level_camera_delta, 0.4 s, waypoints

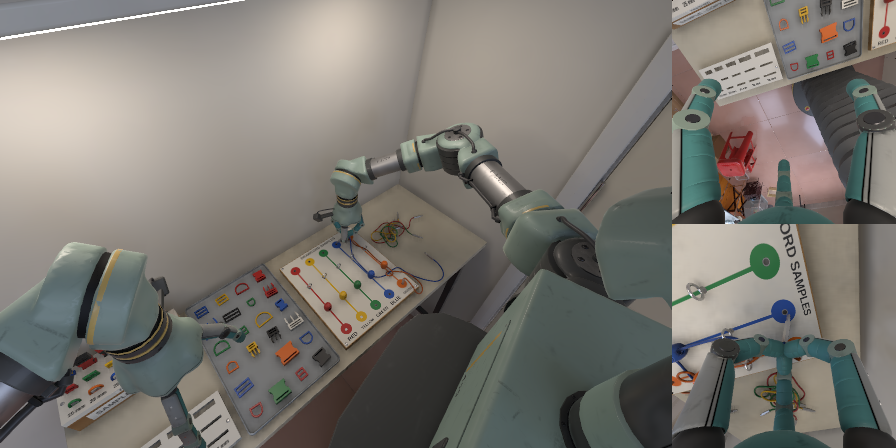R 29 732 638, 0 100 0, 18 0 98, 0, tips 0 -8 134, 6 5 134, -6 4 133. L -206 467 136, 0 100 0, 62 0 78, 142, tips 0 82 147, 71 -41 147, -71 -41 147. Base. Camera 1537, 0 73 69, 100 1 0

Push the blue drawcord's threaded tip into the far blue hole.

R497501499500500500501t500506496i495496496m506496496 L500500500500500500500 B500500500
